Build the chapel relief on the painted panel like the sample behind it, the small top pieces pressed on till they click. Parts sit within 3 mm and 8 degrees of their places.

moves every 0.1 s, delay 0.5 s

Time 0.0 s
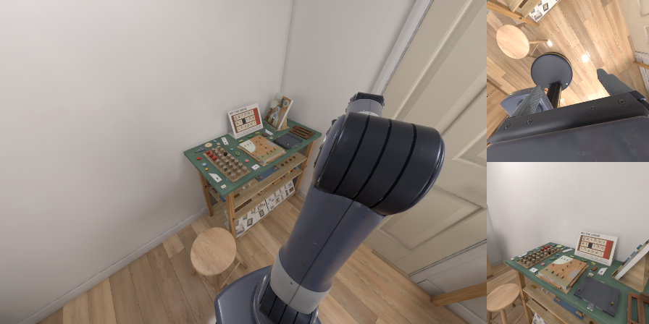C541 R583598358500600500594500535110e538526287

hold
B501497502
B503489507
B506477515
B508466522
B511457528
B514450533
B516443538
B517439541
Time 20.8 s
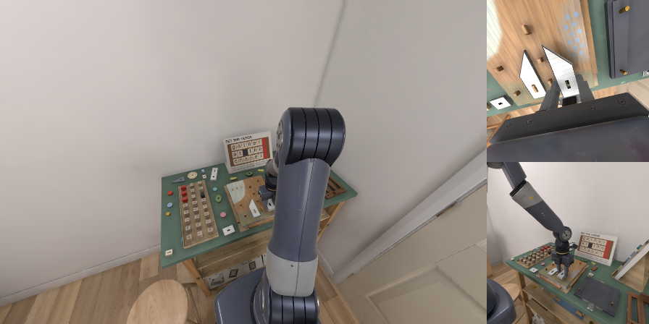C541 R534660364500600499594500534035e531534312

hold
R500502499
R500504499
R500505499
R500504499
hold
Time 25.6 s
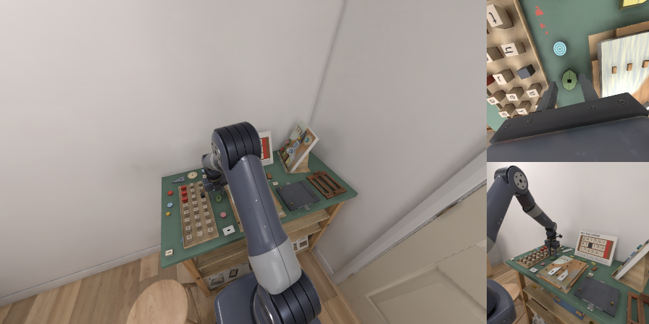C541 R470666381500600500591500542044e499549327

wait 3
R500504500500501500500
R501510500500503500500
R501512500
R501510499
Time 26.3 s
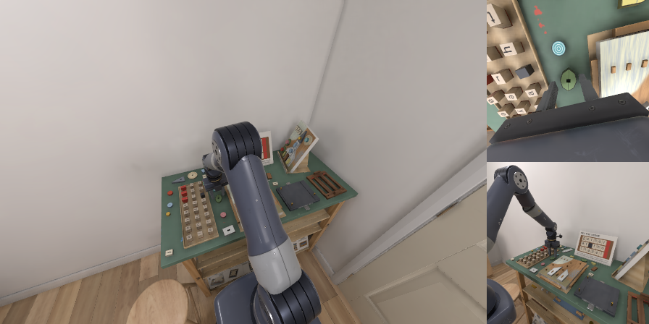C541 R470666381500600500591500542044e500549327

R501505499
hold
hold
R500499500500500500460
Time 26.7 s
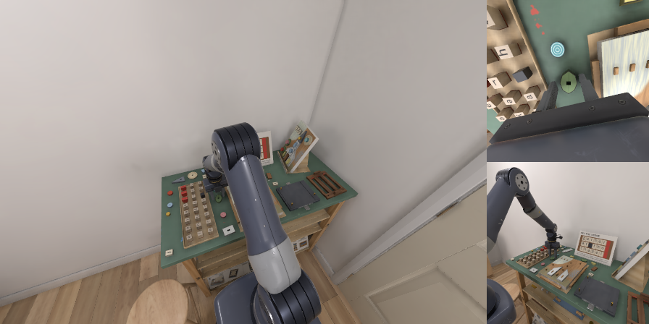C541 R470669381500600500592500540044e499550328

R500499500500500500460
R501499499500500500460
hold
R501498499
R501490500
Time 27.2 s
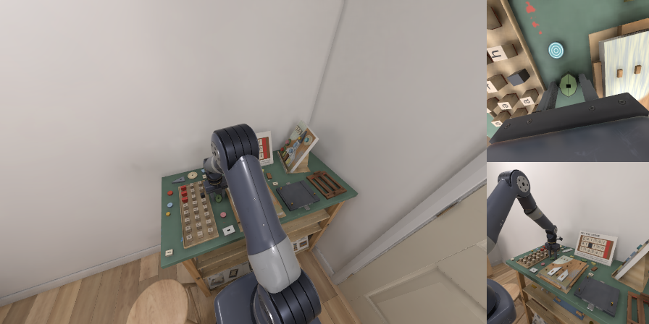C541 R470671381500600500592500540044e498551329

R502481499
R508473493
R517469485500498500500
R527476477500495500500
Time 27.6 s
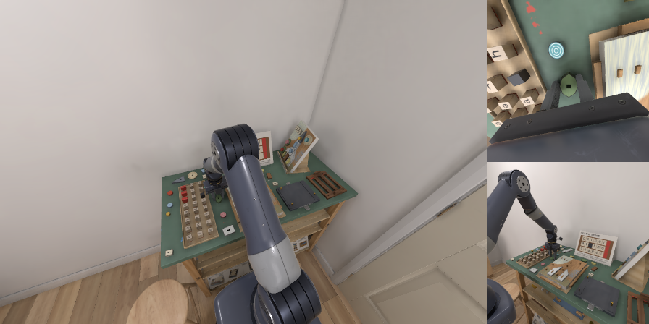C541 R470671381500600499592500540033e498551329

R535487471500492500500
R539495468500491500500
R539498468500492500500
R539500468499492499500
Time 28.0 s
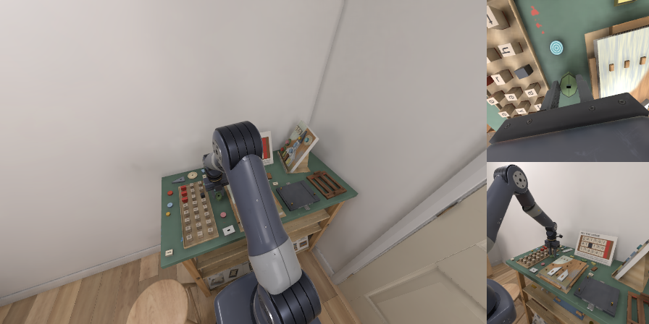C541 R472664380500600500592500540033e501547326

R538501469499492499500
R531505474500494500500
R524508480500496500500
R514506489
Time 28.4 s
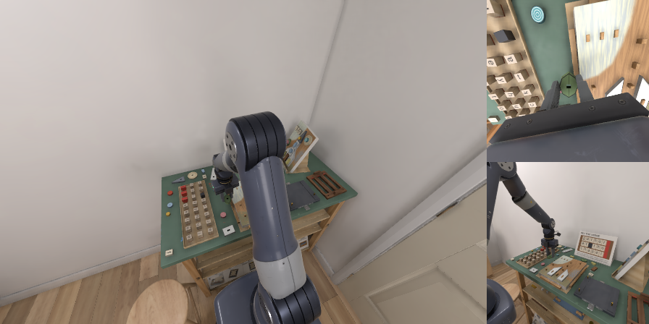C541 R486657369500600500587500549033e510537315

R505502496
hold
hold
hold
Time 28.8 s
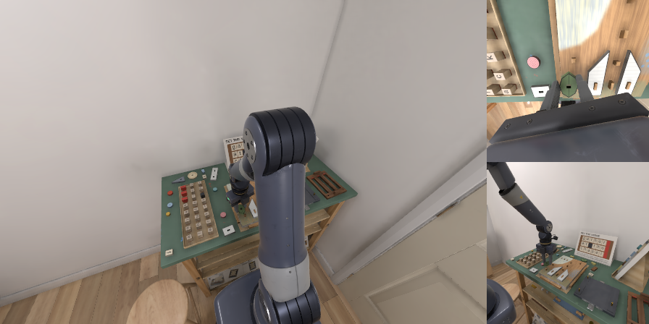C541 R501658356500600500581500558033e517532307

R500500500
hold
R500500500
R500500500
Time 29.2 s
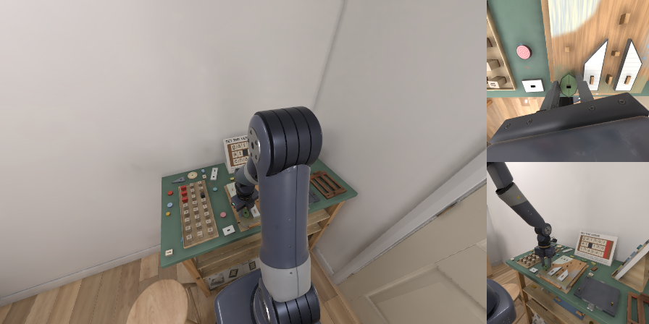C541 R505659353500600500580500560033e518531306

hold
hold
R500502500
R499504500
R499505500
R500504500
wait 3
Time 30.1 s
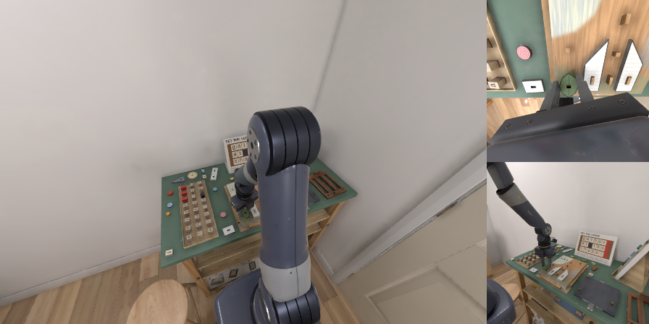C541 R504660353500600500580500560033e518532307

R501503500
R501506500
R500507500
R500505500
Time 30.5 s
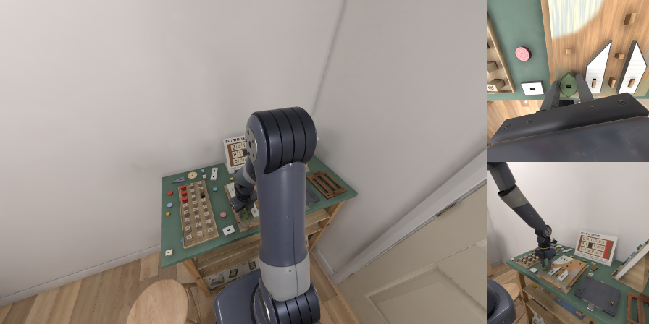C541 R504662353500600500580500560033e518533309

hold
hold
R501501500500500500510
R501501500500500500505
hold
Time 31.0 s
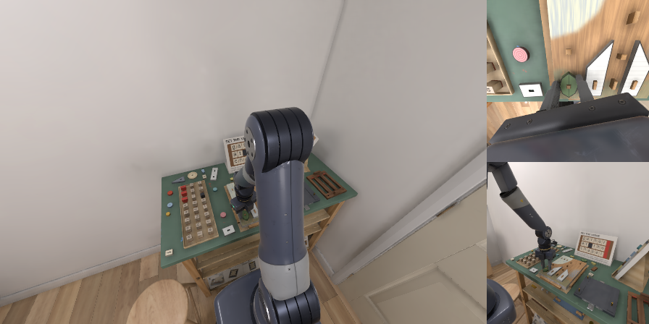C541 R504664353500600500580500560033e517534311

hold
R500495499
R500486499
R501481504500502500500
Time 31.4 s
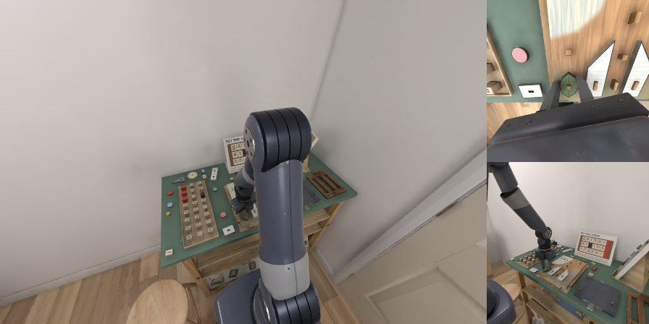C541 R504664354501600500580500560038e517534311

R502483512500507500500
R503489520500512500500
R503495525500515500500
R503499527500517500500
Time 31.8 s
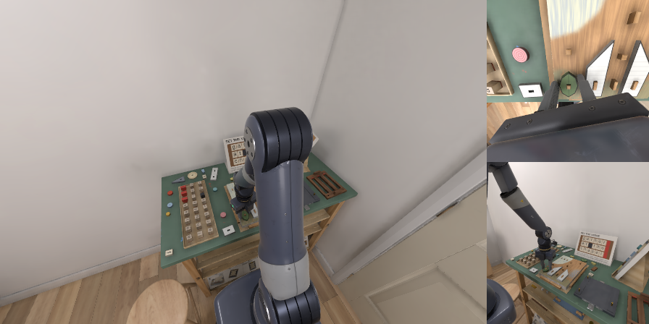C541 R504663353501600499580500560038e517533310

R504499528500518500500
R504499528501518500500
R504500528501517500500
R503500528500517500500
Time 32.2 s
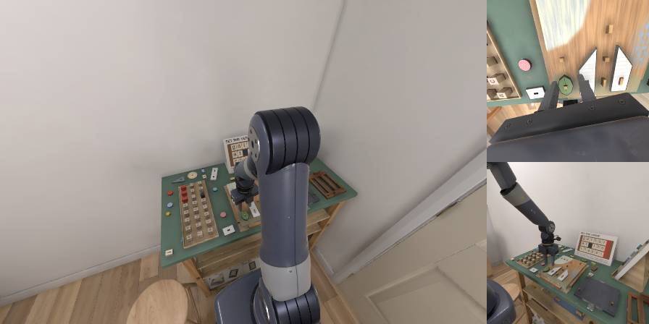C541 R505657360500600500587500549038e519532308

R503499528500517500500
R504499528501518500500
R504500528501518500500
R504500528500518500500
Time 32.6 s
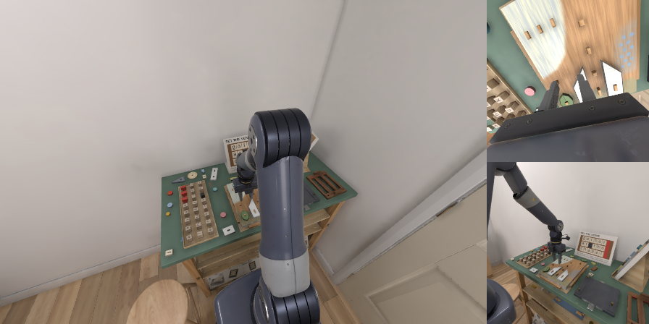C541 R506657372500600500597500523038e519536315

R504499529500518500500
R503499529501517500500
R503500528501517500500
R504500527501518500500
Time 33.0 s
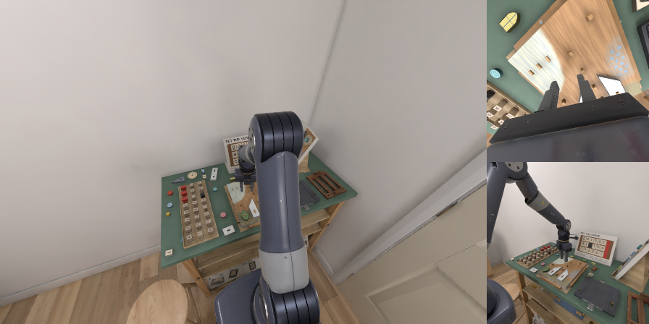C541 R507657385500600500600500497038e519540323

R504499528500518500500
R504499528500517500500
R503500528501517500500
R503501526501517500500
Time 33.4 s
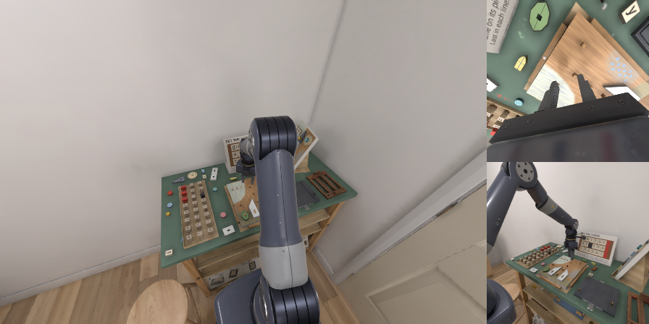C541 R509657398500600499595500470038e519546330

R503502523501517500500
R503503521500517500500
R503506520500516500500
R503512517501512500500
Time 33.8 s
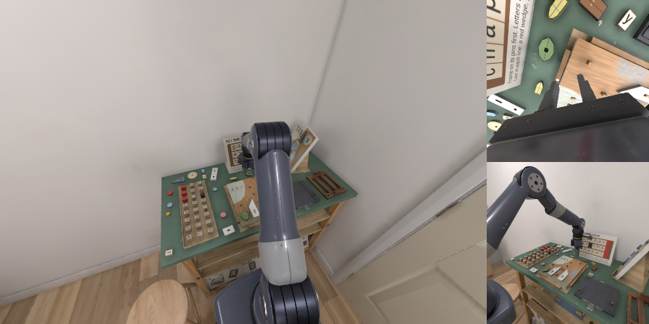C541 R510657411500600499584500445038e520553338

R502520513
R501519509
hold
hold
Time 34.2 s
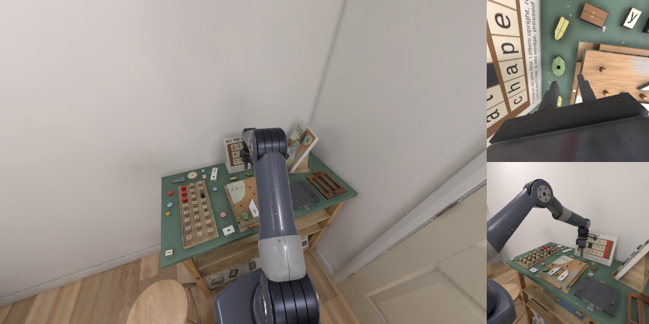C541 R511658421500600499566499425038e520561345

R500499499
hold
R501502499500500500505
R501507499
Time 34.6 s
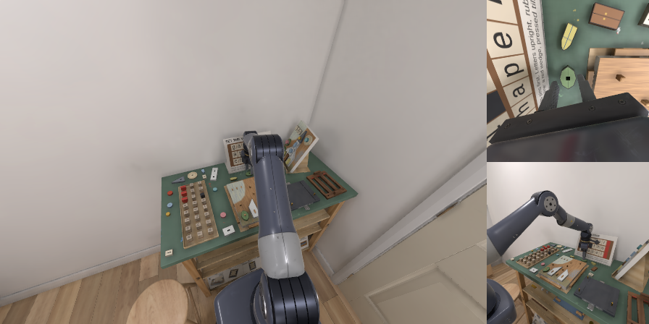C541 R512666426500600500561500421038e520570350

R501511499
R501511499
R501508499
R500503499
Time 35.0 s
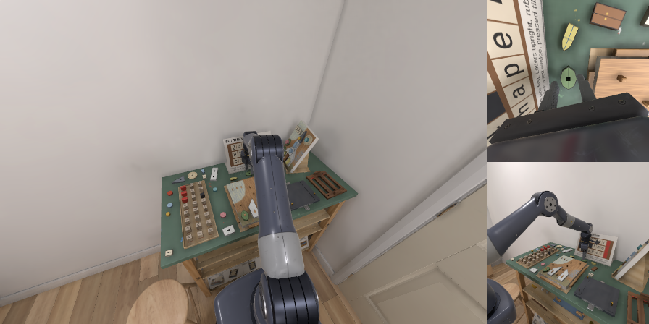C541 R512666426500600500561500421039e520570350

hold
hold
hold
hold
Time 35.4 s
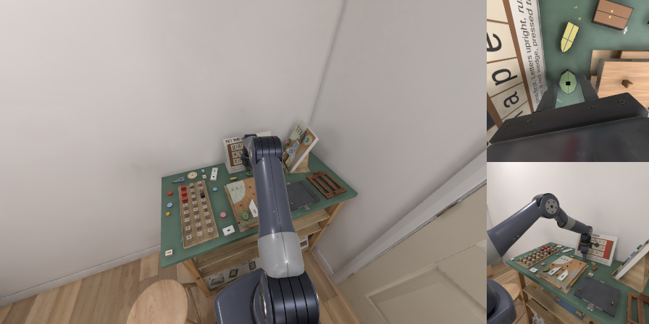C541 R512671426500600500561500421043e520572352

hold
hold
R500498499
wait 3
R501500499500500500460
R501500499500500500460
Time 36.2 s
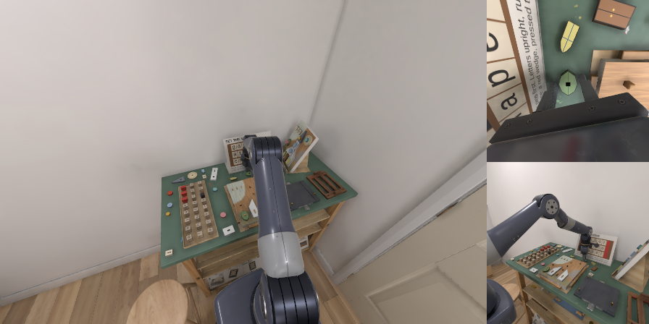C541 R512671426500600500561500421043e520572352

R501499499500500500461
hold
R500494499
R500486499
R499477494
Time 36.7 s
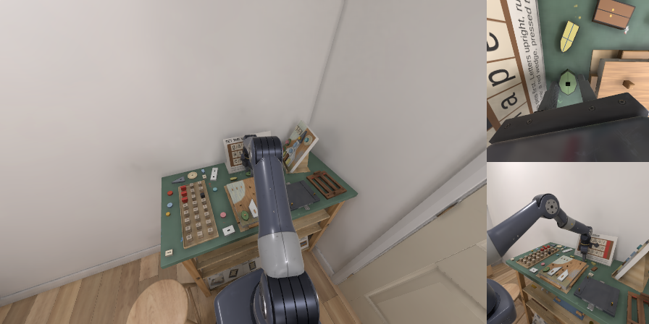C541 R512671426500600500561500421035e520572352

R498470486500499500500
R496473482500495500500
R497484483500488500500
R497493484499484500500
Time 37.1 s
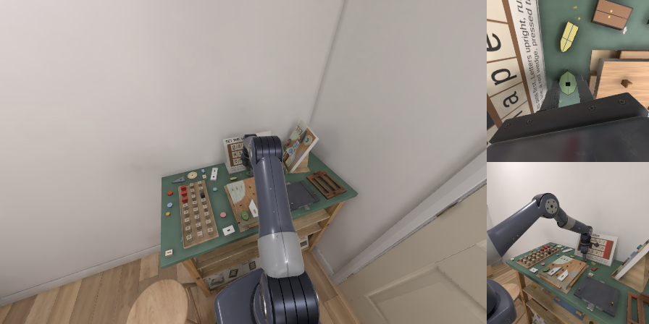C541 R512669426500600500561500421033e520572351

R497496483499482500500
R497496481500482500500
R496497479500482500500
R496498478500483500500
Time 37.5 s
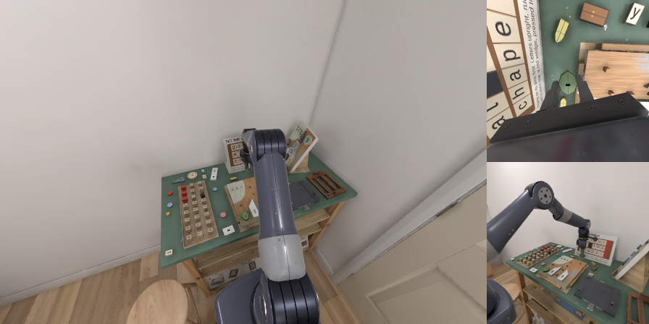C541 R511659421500600500565500424033e520563346

R496499477500483500500
R495499475500482500500
R495499475499482500500
R496499476499483500500
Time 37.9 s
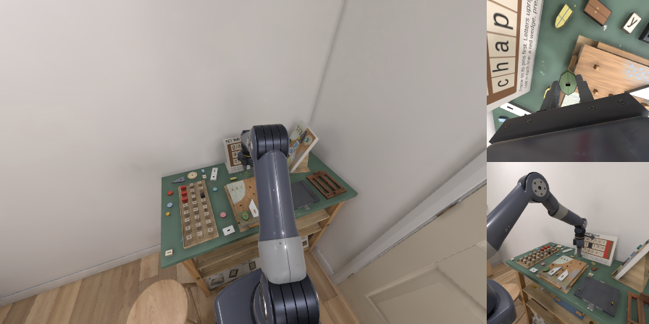C541 R510657413500600500583500445033e520556341

R496499477500483500500
R495500475500482500500
R495500476500482500500
R495499476500483501500
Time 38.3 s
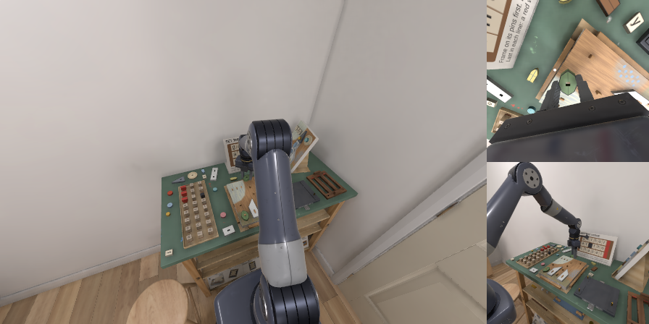C541 R507657403500600500595500470033e519550335

R496499475499483501500
R496499476500482500500
R495499477500482500500
R495500477500482500500
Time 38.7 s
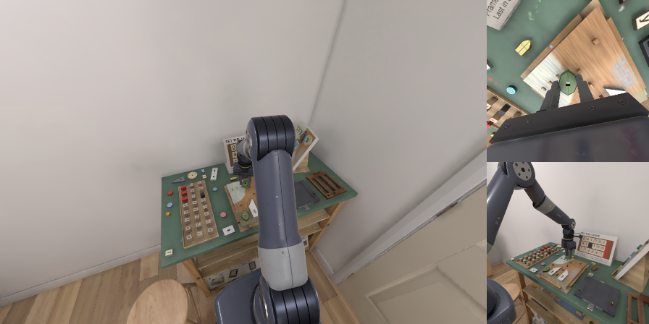C541 R505657393501600500600499496033e518545329

R496500479500483500500
R497500481500483500500
R497501483499483500500
R497503483500485500500
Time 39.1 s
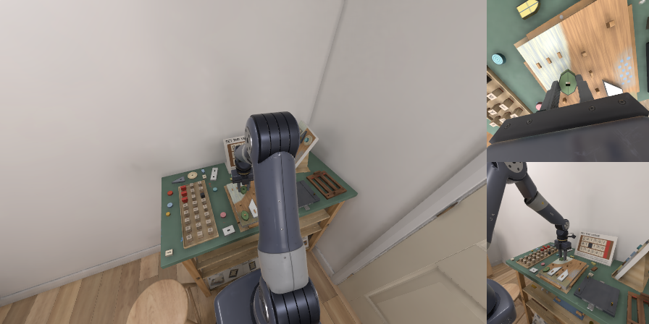C541 R503657382500600500597500523033e517540323

R497506480500490500500
R497506484500495500500
hold
R500500498
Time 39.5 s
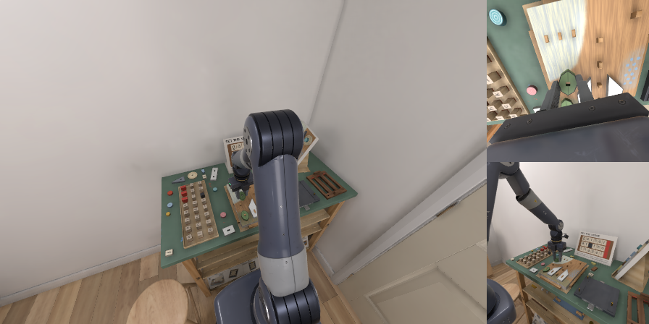C541 R501657374500600500588500548033e517537317

hold
hold
R500502500
R500504499
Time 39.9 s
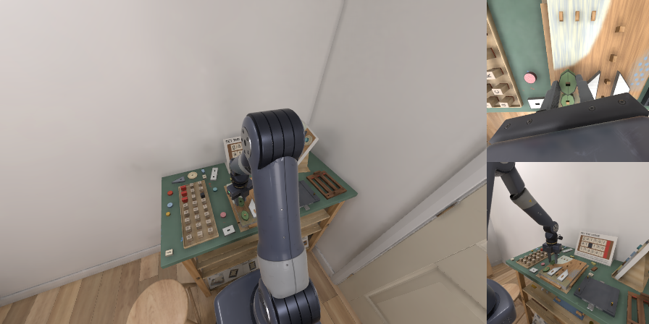C541 R499659367500600500580500559033e516536315

R500505499
R501504499
hold
R501502499
hold
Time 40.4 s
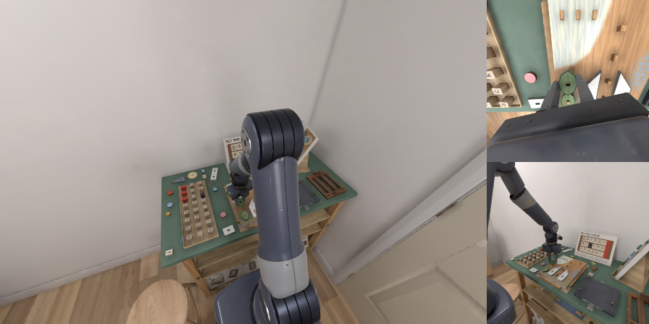C541 R499660367500600500581500559033e516536315

hold
R501501499
R501501500
hold
hold
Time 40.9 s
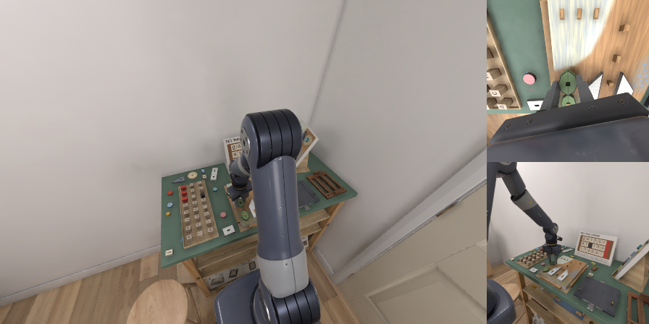C541 R499661367500600501581500559033e515536316

hold
R501503499
R500506499
R500507499
R500505499
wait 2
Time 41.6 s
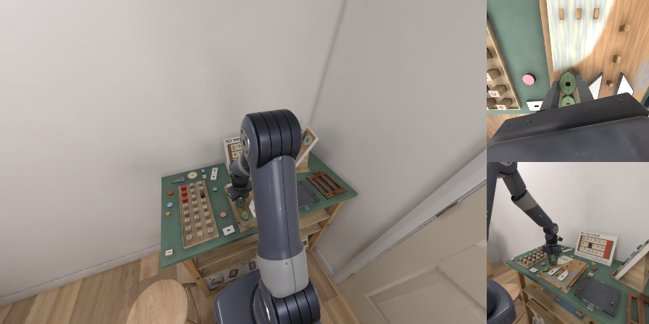C541 R500662367500600500581500559033e515537316

hold
R501500499500500500532
hold
hold
